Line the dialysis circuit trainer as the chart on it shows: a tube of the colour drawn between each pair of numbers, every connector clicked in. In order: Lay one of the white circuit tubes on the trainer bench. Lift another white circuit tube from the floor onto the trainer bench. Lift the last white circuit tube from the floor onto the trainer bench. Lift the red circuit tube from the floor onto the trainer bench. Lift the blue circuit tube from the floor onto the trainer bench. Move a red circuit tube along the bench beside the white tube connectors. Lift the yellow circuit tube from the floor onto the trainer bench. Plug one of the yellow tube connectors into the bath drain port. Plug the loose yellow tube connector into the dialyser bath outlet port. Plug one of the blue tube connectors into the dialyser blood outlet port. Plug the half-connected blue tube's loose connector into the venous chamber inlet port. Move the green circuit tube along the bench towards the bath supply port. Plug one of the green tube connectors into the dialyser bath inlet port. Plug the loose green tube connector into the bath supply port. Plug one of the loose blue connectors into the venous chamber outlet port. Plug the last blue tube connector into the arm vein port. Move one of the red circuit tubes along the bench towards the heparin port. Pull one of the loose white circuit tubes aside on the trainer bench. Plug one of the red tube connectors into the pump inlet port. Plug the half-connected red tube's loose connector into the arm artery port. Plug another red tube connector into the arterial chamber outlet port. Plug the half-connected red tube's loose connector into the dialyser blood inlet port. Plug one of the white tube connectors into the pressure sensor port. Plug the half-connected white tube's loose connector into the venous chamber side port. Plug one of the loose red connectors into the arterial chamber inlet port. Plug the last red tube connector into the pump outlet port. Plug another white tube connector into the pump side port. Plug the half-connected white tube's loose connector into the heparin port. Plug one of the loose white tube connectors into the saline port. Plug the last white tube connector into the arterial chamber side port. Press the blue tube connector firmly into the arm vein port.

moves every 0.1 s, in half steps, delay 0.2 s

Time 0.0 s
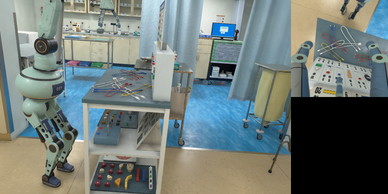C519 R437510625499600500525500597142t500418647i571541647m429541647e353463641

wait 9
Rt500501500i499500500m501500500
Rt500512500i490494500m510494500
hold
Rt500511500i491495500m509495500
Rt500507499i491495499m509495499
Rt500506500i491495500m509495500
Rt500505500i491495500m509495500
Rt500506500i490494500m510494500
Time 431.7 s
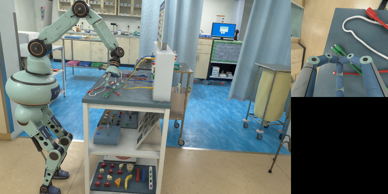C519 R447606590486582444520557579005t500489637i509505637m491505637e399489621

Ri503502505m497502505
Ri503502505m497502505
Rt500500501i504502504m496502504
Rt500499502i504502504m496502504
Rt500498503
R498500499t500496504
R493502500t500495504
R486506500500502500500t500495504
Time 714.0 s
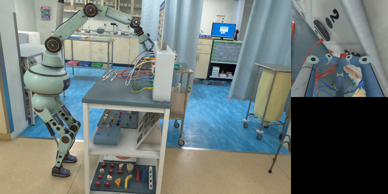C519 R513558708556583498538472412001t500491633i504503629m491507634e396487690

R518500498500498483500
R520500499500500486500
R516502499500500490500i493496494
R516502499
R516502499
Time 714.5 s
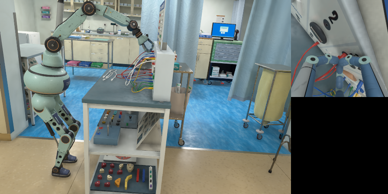C519 R515558708567575499536467413001t500490633i504502629m491506634e393484689

R511502498
R506502499
R501502498
R498502499
hold
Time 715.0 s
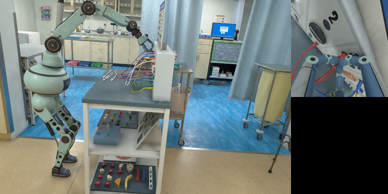C519 R515558708568574499535466413001t500490633i504502629m491506634e393484689

hold
Rt500511493i494496495m513491489
Rt500509494i496497497m511493491
Rt500508494
R501500498t500504496i500499499m506495494
R503500500t500497498i506503502m499499497
Rt500492500i511506503m493502499
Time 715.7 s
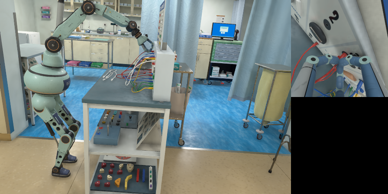C519 R515558708568574499535466413002t500490633i505503629m491507634e392484689

R500500500t500491500m492503499
R494500501i510506503
R493498500m497502500
R490496500t500500499i505503502
R486492500
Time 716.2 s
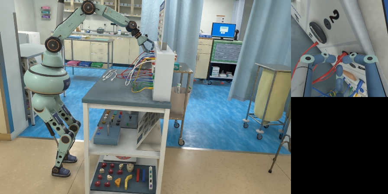C519 R514558708568574499535466413021t500481633i516509632m484509632e392483689

R480486501t500501500i499500500
R474482501
R462480505i498499499
R450482511500498503500
R442500530497490515500i499499500
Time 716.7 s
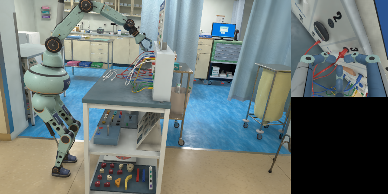C519 R508555708568573499535466413022t500482633i517510633m484509632e386478688

R441522549493480527500
R457546560493474534500
R477562560495470535500
R492574560497466535500
R499578560501462530500
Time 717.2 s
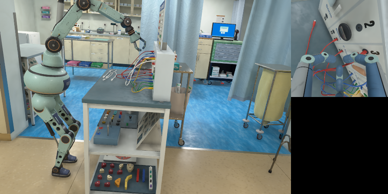C519 R495560719553585504554471421021t500482633i516509633m484509632e383476690

R502582560507462517500
R504586560511460505500
R507586556511462491500
R509584550513464482500
R508580545512470479500
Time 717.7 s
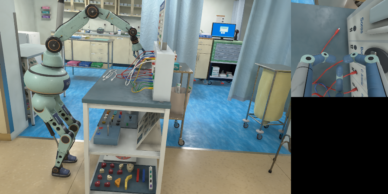C519 R494585737534591524583483447021t500482633i516509633m484510632e398491696

R509572536509476480500
R509560529506484482500
R511550520505490486500
R508540513503494492500
R506530509
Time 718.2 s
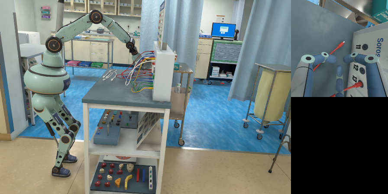C519 R497602747541583538589473464021t500482633i516509633m484509632e404500699

R504514505
R502506501
hold
hold
R505500506
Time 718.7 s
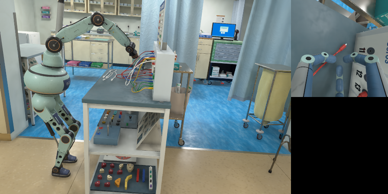C519 R497607749541582539589472464021t500482633i516509633m484509632e406503700

R511502515501498498500
R520510524500496500500
R524516529500494500500
R521524525500494500500
R516530519500494500500
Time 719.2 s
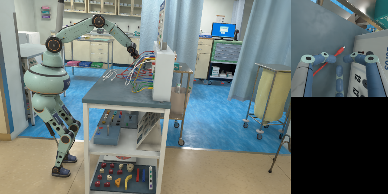C519 R501608752541582540590472466021t500482633i516509633m484510632e408506701

R509530511
R504526505501498498500
R502520501
R500514500
R500508500
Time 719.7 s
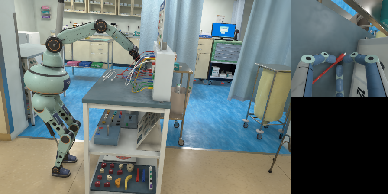C519 R503616756539582542591472469021t500482633i516509633m484509632e412515704

hold
Rt500499500
hold
Rt500504500i496498500m504497500
hold
R500506500i496497500
Rt500504500i496497500m504497500
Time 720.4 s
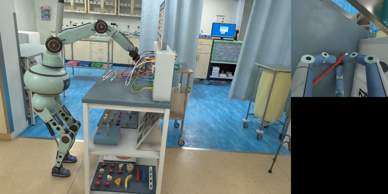C519 R503616756539582542591472469015t500485632i514508633m487508632e412516704

Rt500504501i498499500
R500506497i499500500m504497501
Rt500504500i500501500m502499500
Rt500502498i494497497m504498497
Rt500503497i493496496m505497496
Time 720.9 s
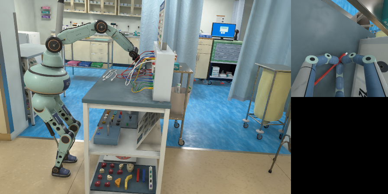C519 R503616756540582542591471469009t500489633i513508633m490506633e412516704

R500500500t500503497m505496496
R500492500t500504497i493495496
R498480499t500505497i493496497m506496495
R500470497m507495494
R499464494t500506496i495497498m508495494
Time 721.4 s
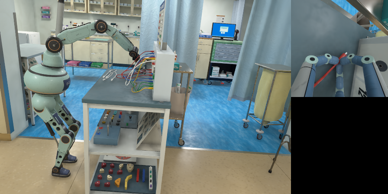C519 R504615756540582542591472469005t500489633i508505630m490506633e412515703

R500460493t500506496i496498498m509494494
R500466490t500507496i496497498m509493493
R500474490
hold
hold
